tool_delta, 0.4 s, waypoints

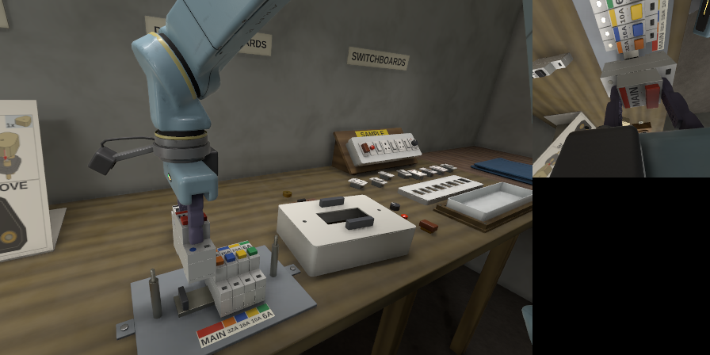R -103 188 329, 0 100 0, 49 0 -87, 45. Camera 333, 2 35 94, 100 -6 0

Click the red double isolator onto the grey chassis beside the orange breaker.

R506500542500502501490
